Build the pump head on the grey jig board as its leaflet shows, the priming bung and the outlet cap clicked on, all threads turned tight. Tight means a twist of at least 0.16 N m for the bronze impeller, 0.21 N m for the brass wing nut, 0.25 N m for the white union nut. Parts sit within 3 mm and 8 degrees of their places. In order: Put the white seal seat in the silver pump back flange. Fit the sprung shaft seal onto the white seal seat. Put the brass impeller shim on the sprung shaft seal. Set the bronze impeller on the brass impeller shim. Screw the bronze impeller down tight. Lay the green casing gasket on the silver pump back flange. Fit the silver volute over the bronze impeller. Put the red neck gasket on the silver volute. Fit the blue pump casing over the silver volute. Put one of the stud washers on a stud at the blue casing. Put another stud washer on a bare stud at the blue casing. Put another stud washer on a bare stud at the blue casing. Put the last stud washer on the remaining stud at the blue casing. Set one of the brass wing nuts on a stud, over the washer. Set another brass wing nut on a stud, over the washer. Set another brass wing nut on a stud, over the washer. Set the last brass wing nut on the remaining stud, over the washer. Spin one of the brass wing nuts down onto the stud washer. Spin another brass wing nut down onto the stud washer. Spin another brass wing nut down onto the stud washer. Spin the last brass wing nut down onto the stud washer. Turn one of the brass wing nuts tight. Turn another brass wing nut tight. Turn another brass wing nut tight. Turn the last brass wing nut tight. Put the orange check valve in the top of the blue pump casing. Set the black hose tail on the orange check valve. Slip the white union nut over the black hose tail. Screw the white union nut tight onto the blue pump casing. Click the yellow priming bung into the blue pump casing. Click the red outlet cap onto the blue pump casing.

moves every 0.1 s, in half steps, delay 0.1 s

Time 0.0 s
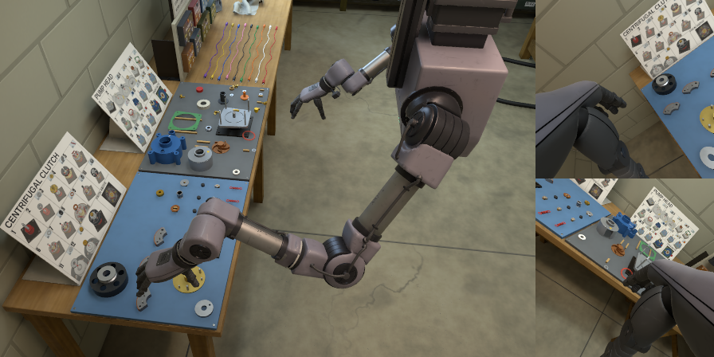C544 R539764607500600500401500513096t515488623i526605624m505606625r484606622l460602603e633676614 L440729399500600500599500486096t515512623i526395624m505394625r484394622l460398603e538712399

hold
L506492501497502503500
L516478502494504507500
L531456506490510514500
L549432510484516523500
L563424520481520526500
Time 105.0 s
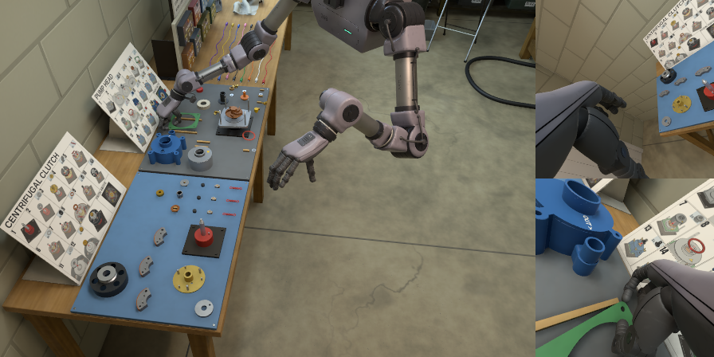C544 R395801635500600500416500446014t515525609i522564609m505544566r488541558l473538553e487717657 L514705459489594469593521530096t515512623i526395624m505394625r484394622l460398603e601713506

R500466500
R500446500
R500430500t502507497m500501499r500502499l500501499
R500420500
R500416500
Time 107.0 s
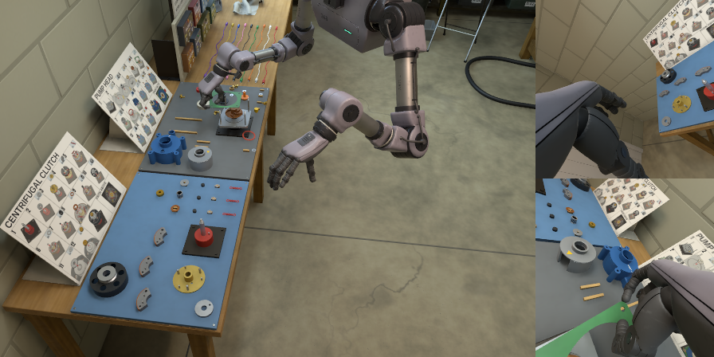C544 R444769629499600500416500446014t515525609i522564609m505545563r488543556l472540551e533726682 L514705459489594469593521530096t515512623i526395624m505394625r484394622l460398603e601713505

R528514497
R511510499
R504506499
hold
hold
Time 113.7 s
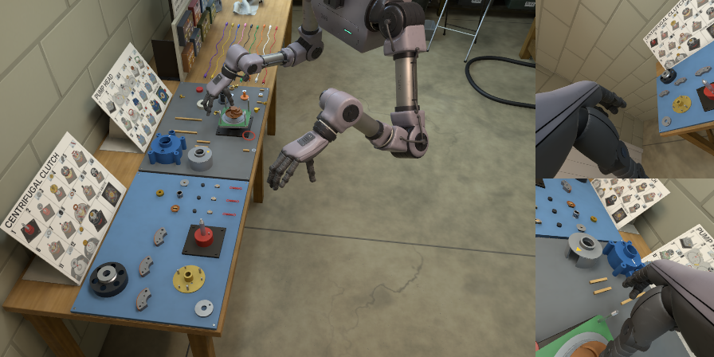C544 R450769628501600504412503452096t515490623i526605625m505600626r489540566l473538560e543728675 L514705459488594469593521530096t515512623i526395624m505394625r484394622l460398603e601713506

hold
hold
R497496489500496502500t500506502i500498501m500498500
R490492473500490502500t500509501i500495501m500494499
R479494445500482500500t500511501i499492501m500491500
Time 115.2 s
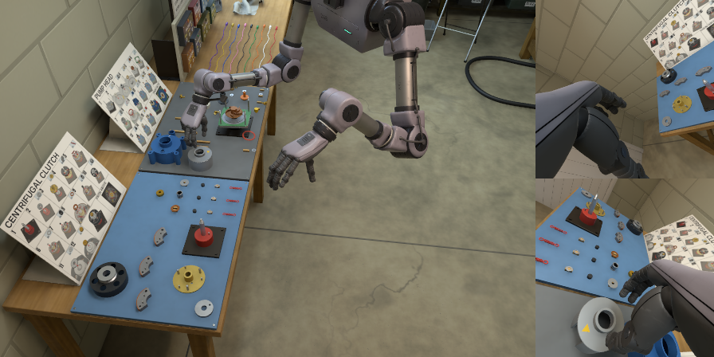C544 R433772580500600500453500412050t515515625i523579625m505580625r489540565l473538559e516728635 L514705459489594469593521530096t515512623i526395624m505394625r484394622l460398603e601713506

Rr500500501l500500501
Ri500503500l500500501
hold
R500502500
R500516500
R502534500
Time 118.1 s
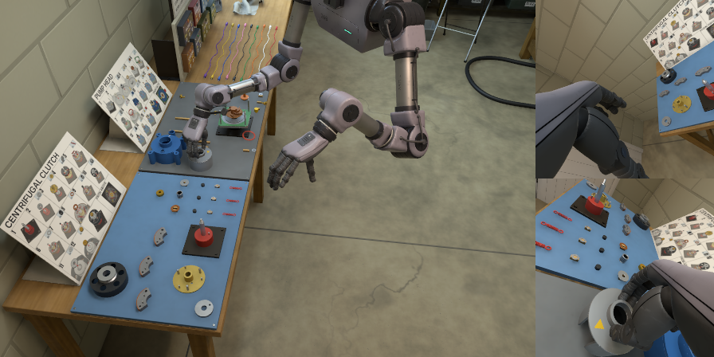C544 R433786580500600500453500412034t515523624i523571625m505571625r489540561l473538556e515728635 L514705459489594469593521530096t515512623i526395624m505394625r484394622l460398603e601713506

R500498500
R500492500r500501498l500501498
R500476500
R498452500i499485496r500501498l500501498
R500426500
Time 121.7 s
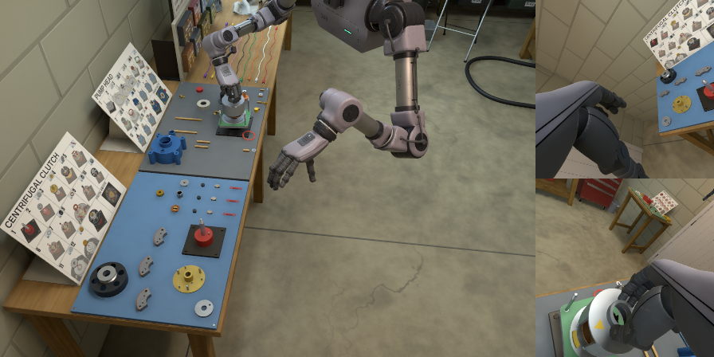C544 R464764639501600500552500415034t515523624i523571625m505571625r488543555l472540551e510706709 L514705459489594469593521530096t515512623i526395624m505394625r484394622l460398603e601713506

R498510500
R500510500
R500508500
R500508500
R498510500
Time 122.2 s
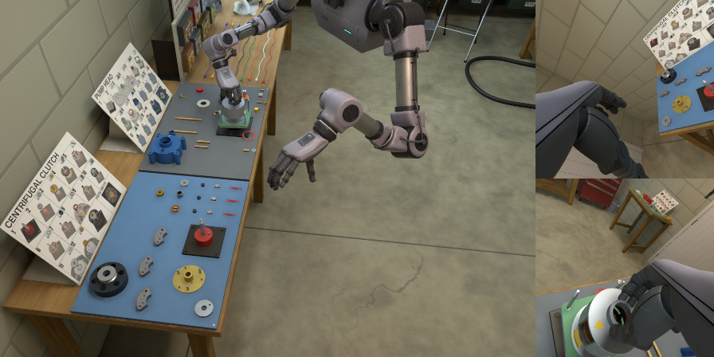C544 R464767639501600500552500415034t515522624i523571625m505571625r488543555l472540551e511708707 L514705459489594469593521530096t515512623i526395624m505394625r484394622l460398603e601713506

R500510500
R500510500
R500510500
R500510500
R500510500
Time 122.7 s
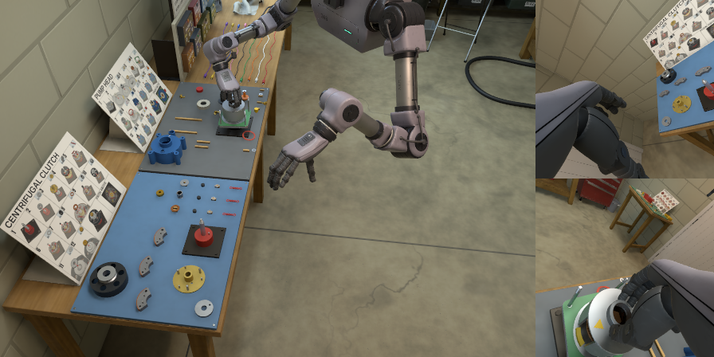C544 R464770639501600500552500415034t515522624i523571625m505571625r488543555l472540551e512710704 L514705459489594469593521530096t515512623i526395624m505394625r484394622l460398603e601713506

R498510500
R498508500
R500508500
R502508500
R500506500
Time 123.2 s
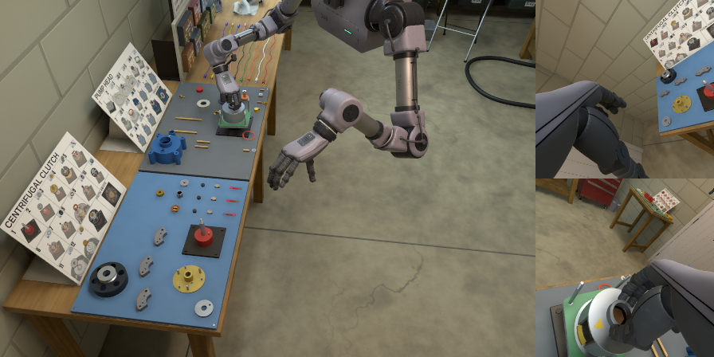C544 R464773639501600500552500415034t515522624i523571625m505571625r488543555l472540551e513712702 L514705459489594469593521530096t515512623i526395624m505394625r484394622l460398603e601713506

R500500500
hold
R500500500
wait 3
Rt502524493i499487496m500488496
Rt501510498i500494499m500495499
Rt500499500i500501500m500500501
Rm500501500
Ri500501500
Rt500500499i500501500m500501499
Rt500499500i500502500m500502500
Rt500494500i501506500m500506500r500499502l500499502
Rt500492500i501507500m500508500r500498506l500499504
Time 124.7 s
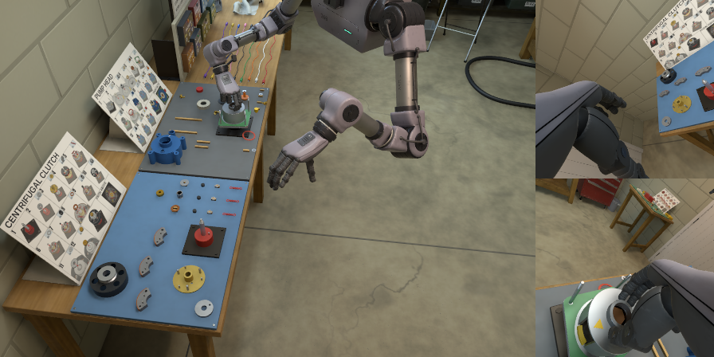C544 R464773639501600500552500415040t516519624i523574625m505574625r488543555l472540551e514712702 L514705459489594469593521530096t515512623i526395624m505394625r484394622l460398603e601713506

Rt500495500i500505500m500505500r500497507l500499504
Rr500498506l500499505
Rr500499505l500499504
Rr500500503l500499503
hold
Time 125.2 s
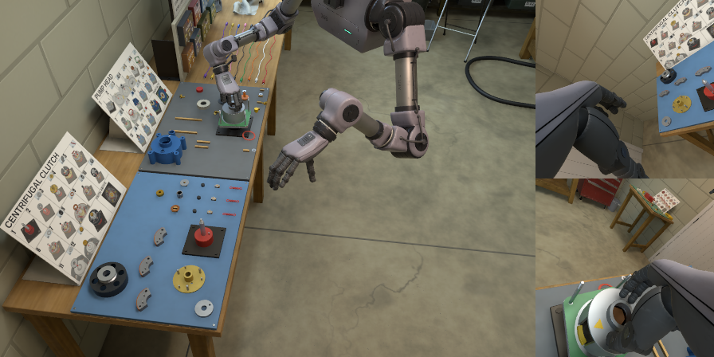C544 R464773639501600500552500415052t515513624i524580625m505580625r489540565l473538558e514712702 L514705459489594469593521530096t515512623i526395624m505394625r484394622l460398603e601713506

Rl500500501
R500498500
R500492500
R500480500
R500466500r500500501
R500464500
R500468500
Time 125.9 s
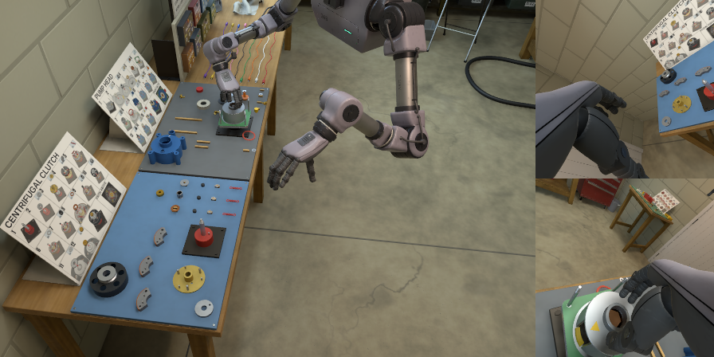C544 R464768639500600500552500415052t515513624i524580625m505580625r489540566l473538559e511708706 L514705459488594469593521530096t515512623i526395624m505394625r484394622l460398603e601713505

R500482500
R500494500
hold
hold
hold
B502504495
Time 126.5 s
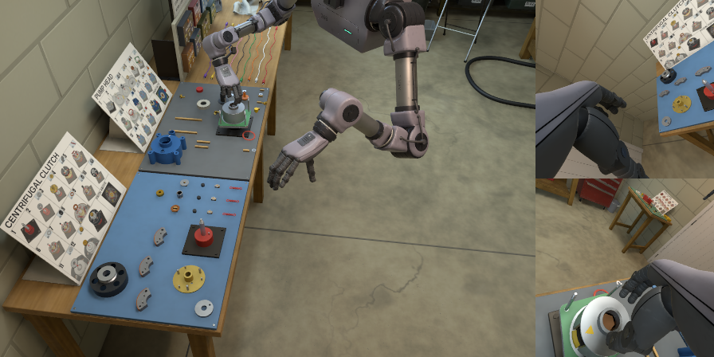C544 R464765639501600500552500415052t515513624i524580625m505580625r489540566l473538559e510706708 L514705459489594469593521530096t515512623i526395624m505394625r484394622l460398603e601713505

B505511485
B510520473
B515529461
B520537451
B523543442
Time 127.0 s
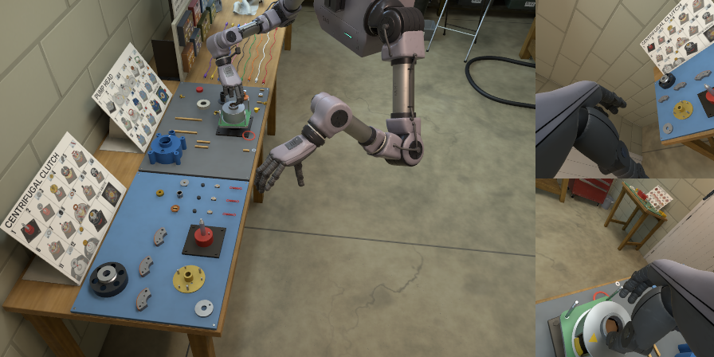C544 R468765638501600500544500410052t515513624i524580625m505580625r489540566l473538559e523706701 L500705454486594470595521521096t515512623i526395624m505394625r484394622l460398603e590713489

B526548434
B529552428
B531555424
B531555423
B531555424
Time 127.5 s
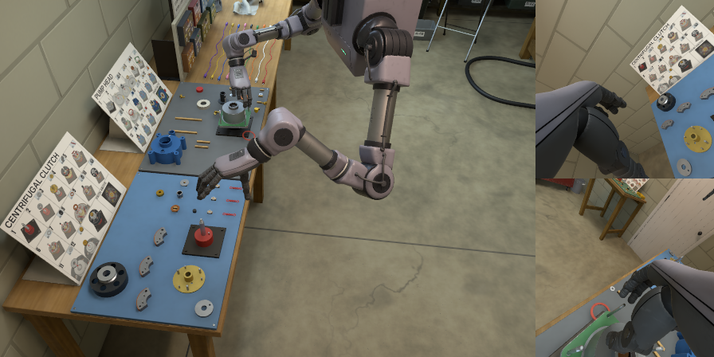C544 R478765633501600500519500402052t515513624i524580625m505580625r489540566l473538559e549706679 L462705447479594475598521495096t515512623i526395624m505394625r484394622l460398603e556713457

B530553427
B528549432
B525545437
B520538448
B517532456
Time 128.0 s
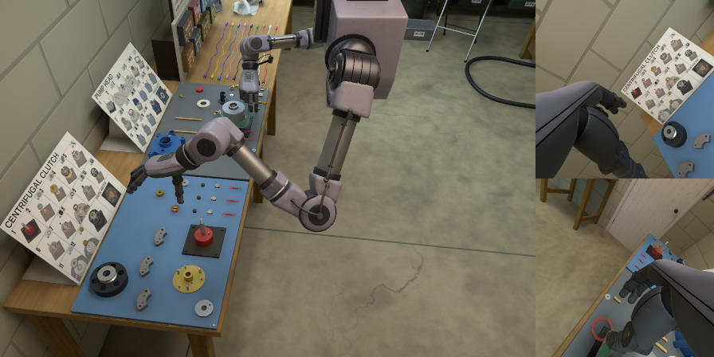C544 R486765626500600500495500400052t515513624i524580625m505580625r489540566l473538559e564706657 L426705449473594481594521472096t515512623i526395624m505394625r484394622l460398603e524713439

B512523468
B508515480
B503506492
hold
hold
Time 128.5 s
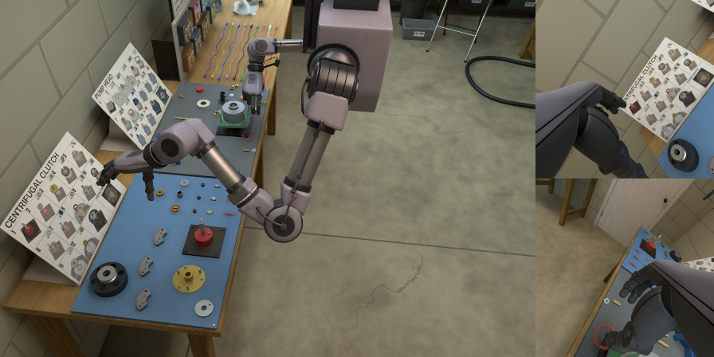C544 R489765622500600500484500401052t515513624i524580625m505580625r489540566l473538559e569706645 L410705453471594484590521462096t515512623i526395624m505394625r484394622l460398603e507713432

hold
hold
hold
hold
Rt499498501i500504501m500495498
Rt499490501i501512501m500482489
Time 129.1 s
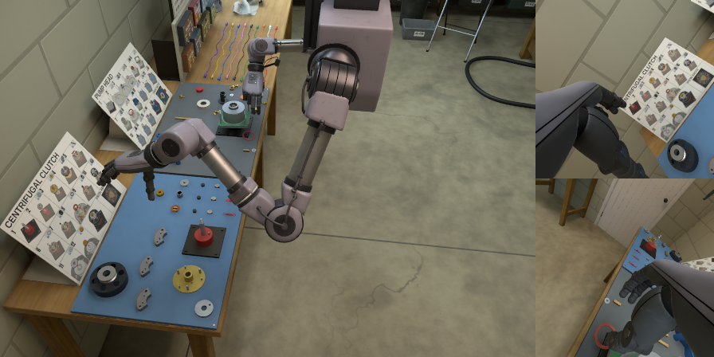C544 R489765623501600500484500401052t515513624i524581625m505580625r489540566l473538559e569706645 L410705453471594484590521462096t515512623i526395624m505394625r484394622l460398603e507713432

Rt500482500i502516501m500469471
Rt500479498i501516499m500471459
Ri501512498m500485466
Rm500495481
Rm500499492
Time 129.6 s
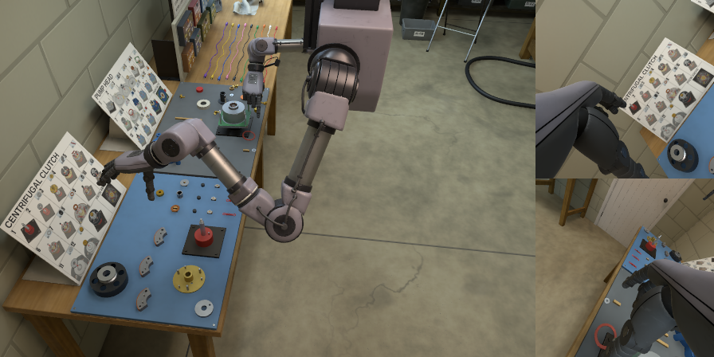C544 R489765623501600500484500401070t515489623i526604625m505544578r489540566l473538559e569706645 L410705453471594484590521462096t515512623i526395624m505394625r484394622l460398603e507713432

hold
Rt501505501i500499500
R498506500500506506500t500509501i499495501
R496514499500512515500t500511501i499492501
R493526496504522526500t500510500i499491500
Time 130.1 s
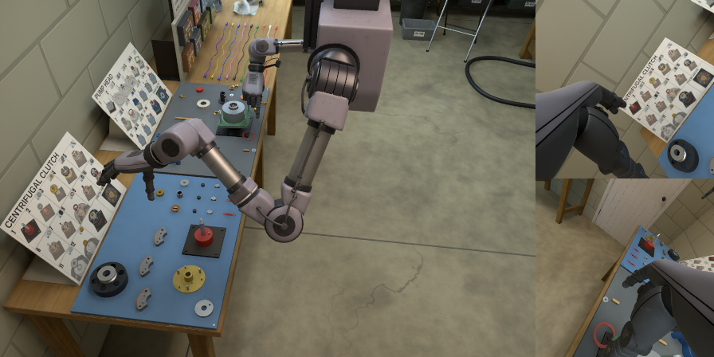C544 R489766623497600500481500402061t515496624i525601625m505544575r489540566l473538559e570706645 L410705453471594484590521462096t515512623i526395624m505394625r484394622l460398603e507713432

R489534495506530534500t500510500i499491500
R487542495508536541500t500504500i499491500
R485544494511538544500t500504500i500495500
R484544492515538545500t500502500i500495500
R485542492518538542500t500508500i500495500m500500499r500500499
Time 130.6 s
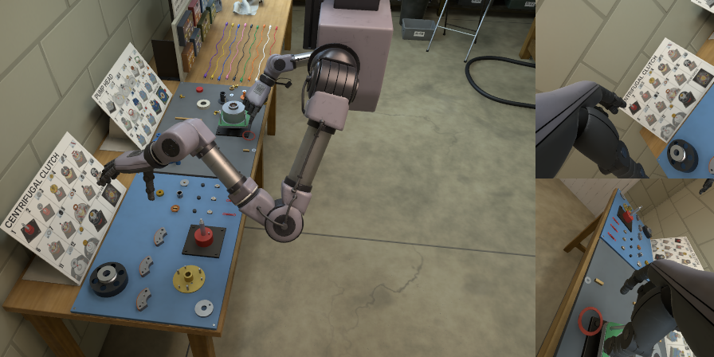C544 R484776622466593513454495411044t515506624i524588626m505544575r489540566l473538559e585707637 L410705453471594484590521462096t515512623i526395624m505394625r484394622l460398603e507713432

R485544492519538540500t500501500i500499500
R485542492520536536500t500499500
R487530493518526527500i500501500
R491520494514518518500r500500501
hold
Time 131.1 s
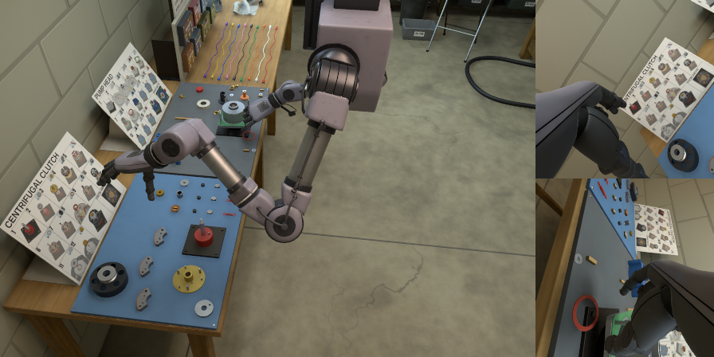C544 R480785621447576539432490427042t515508624i524586626m505544574r489540566l473538559e593718606 L410705453471594484590521462096t515512623i526395624m505394625r484394622l460398603e507713432

R498502500
hold
hold
R500516500500502500500
R500532500500504500500
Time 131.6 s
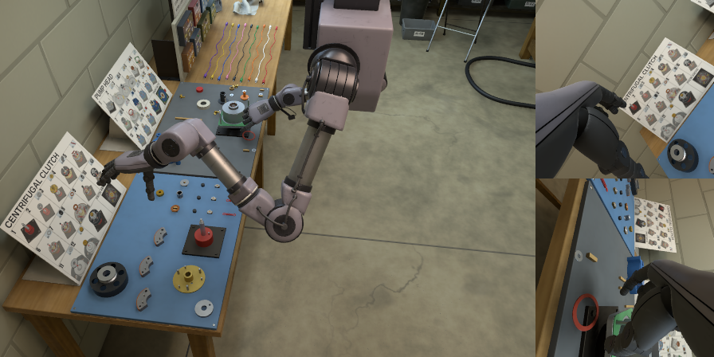C544 R479786621447574542430490429042t515508624i524585626m505544574r489540566l473538559e593719602 L410705453471594484590521462096t515512623i526395624m505394625r484394622l460398603e507713432

R500544498500506500500
R500550498500506500500
R500542498
R500526500
R502516500
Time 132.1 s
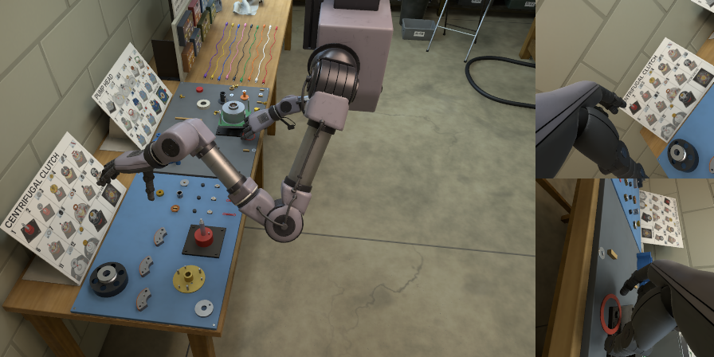C544 R480797621449574544428490432042t515508624i524585626m505544574r489540566l473538559e588722598 L410705453471594484590521462096t515512623i526395624m505394625r484394622l460398603e507713432

R500508500
hold
hold
Ri500498500
R500502500500500498500t501503500i499495500
hold
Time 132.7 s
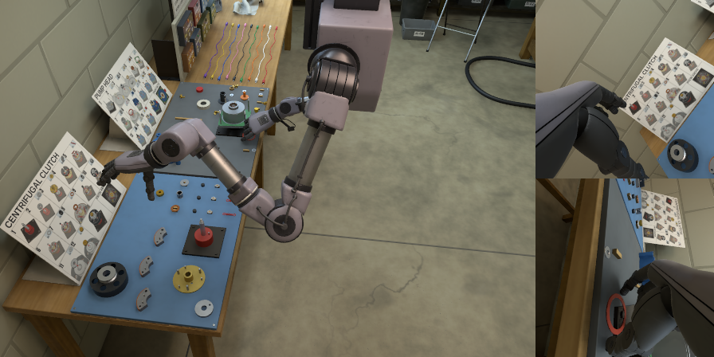C544 R480798621449574544428491432041t514508624i524584626m505544574r489540566l473538559e588723598 L410705453471594484590521462096t515512623i526395624m505394625r484394622l460398603e507713432

Rt501503500i499495500
Rt501503500i499495500
Rt501503500
Rt501503500i500495500
Rt501503500i500495500
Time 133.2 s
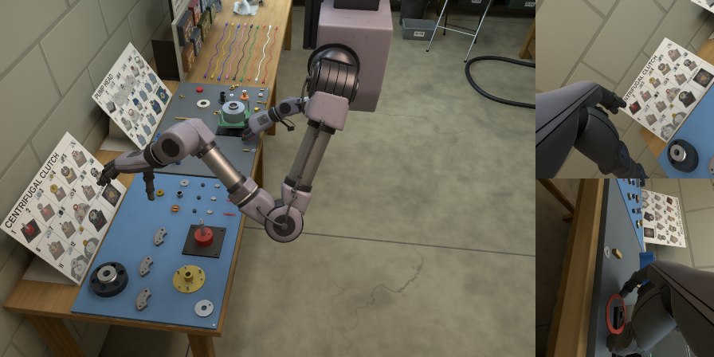C544 R479798621449574544427491432036t514511624i523580626m505544574r489540566l473538559e588723598 L410705453471594484590521462096t515512623i526395624m505394625r484394622l460398603e507713432

Rt501504500
Rt501502500i500497499r500500499
Rt501506500i499493499m500500498r500500497l500500498
Rt501508500i499491499m500500497
Rt501509499i499491499m500500497r500500497l500500497
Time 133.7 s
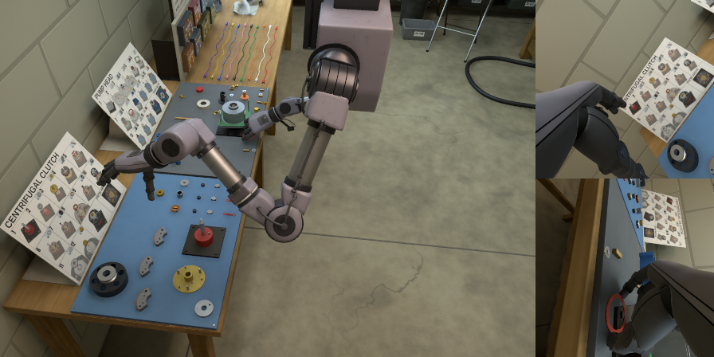C544 R479798621449574544427491432033t514513624i523578625m505544572r489540564l473538558e588723598 L410705453471594484590521462096t515512623i526395624m505394625r484394622l460398603e507713432

Ri499490499m500500497r500500497
Rm500500497r500500497l500500498
R500500500m500500497r500500497l500500498
R500496500
R502490500m500500497r500501497l500501498
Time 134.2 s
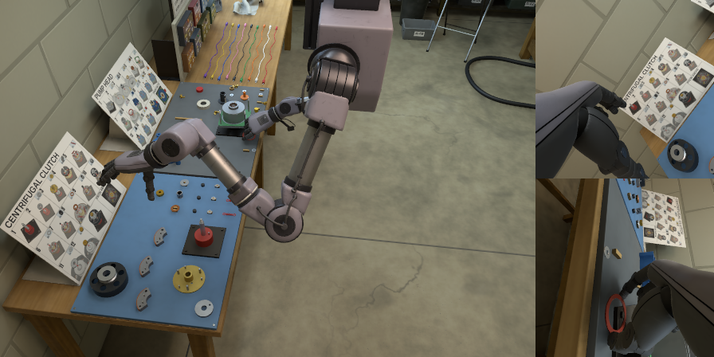C544 R479798621449574544427491432032t514513624i523577626m505544568r489540560l473538555e588723598 L410705453471594484590521462096t515512623i526395624m505394625r484394622l460398603e507713432

R504486493t502509500i499491499m500500497l500501498
R504484485t501509500i499492499m500500497r500501498l500501498
R503486472m500501497r500501498l500501498
R503486464t501510499r500501499
R504480462r500501499l500501499
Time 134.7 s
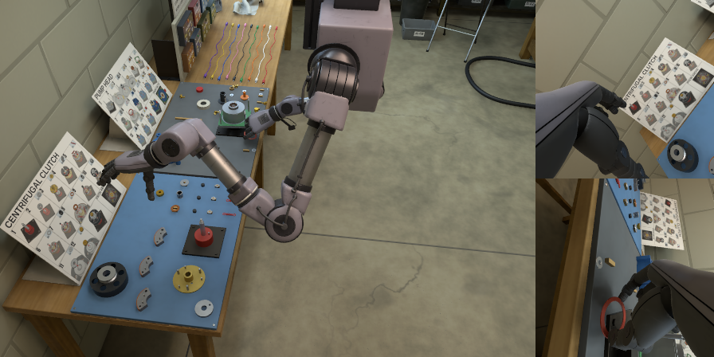C544 R480794617449574544427491432027t514517625i523572625m505545563r488542556l472539552e590722594 L410705453471594484590521462096t515512623i526395624m505394625r484394622l460398603e507713432

R502474468
R501472480
R501472490
R499482498
R498494500
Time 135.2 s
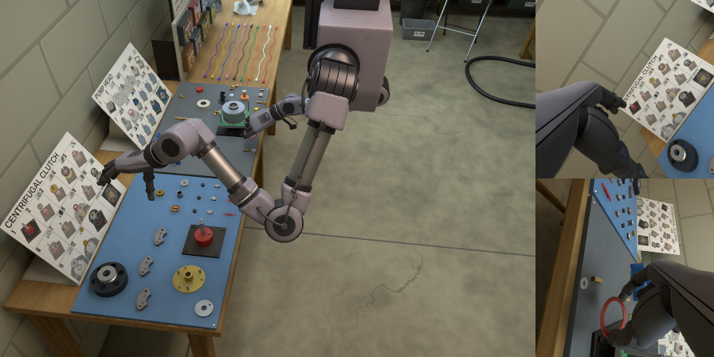C544 R481787610449574544427491432027t514517625i523572625m505545563r488542556l472540551e593721585 L410705453471594484590521462096t515512623i526395624m505394625r484394622l460398603e507713432

hold
hold
R500482500
R500460500
R500434502500502500500
R496414507500506498500
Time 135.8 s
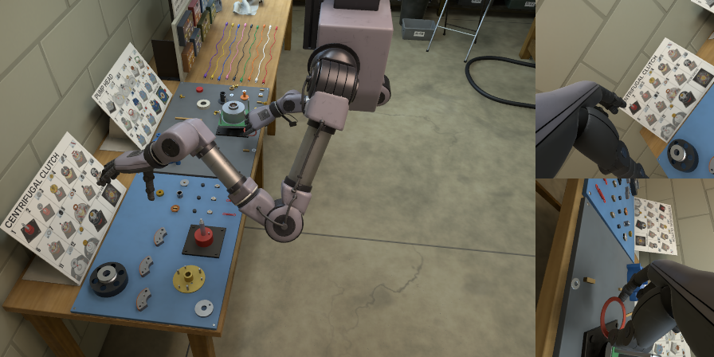C544 R481783610449574544428491432027t514517625i523572625m505545563r488542556l472540551e594720585 L410705453471594484590521462096t515512623i526395624m505394625r484394622l460398603e507713432

R484418523498518493500
R469438540495532488500
R454466558491548485500
R444484574488560482500
R437494583486566482500
